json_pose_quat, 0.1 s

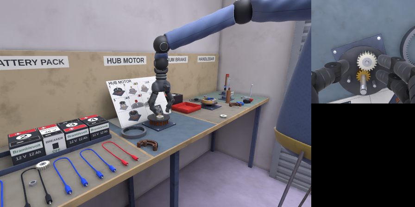R 782 207 105, 1 0 -100, -3 100 0, 50, tips 0 -37 176, 15 35 178, -15 35 178. Base. Camera -87 535 386, 92 -31 -25, -32 -95 -2
{"arm": {"position": [0.782, 0.207, 0.105], "rotation": [0.003, -0.016, 1.000, -0.001], "gripper": 0.050, "thumb": [0.000, -0.037, 0.176], "index": [0.015, 0.035, 0.178], "middle": [-0.015, 0.035, 0.178]}, "base": [0.000, 0.000, 0.000]}

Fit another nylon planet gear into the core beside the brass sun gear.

{"arm": {"position": [0.770, 0.166, 0.126], "rotation": [0.012, -0.024, 1.000, 0.000], "gripper": 0.051, "index": [0.015, 0.036, 0.178]}}
